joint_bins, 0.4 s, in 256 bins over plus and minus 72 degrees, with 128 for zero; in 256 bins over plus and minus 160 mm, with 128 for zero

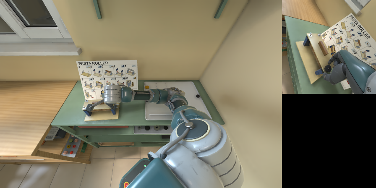R joints 41 43 -50 126 28 -94 59, 485 -106 120, 0 -2 -100, 100 -1 0, 20, tips 17 23 124, 15 72 125, 6 44 67, -10 42 59, -22 40 54. Torso joints 722. Base. Head -39 50. Camera 113 -52 618, 50 -40 -77, -63 -78 0

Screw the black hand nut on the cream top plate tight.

128 129 128 128 130 130 125 53 127 128 128 128 127 128 128 128 131 128 128 131 128 128 130 128 128 128 128 128 128
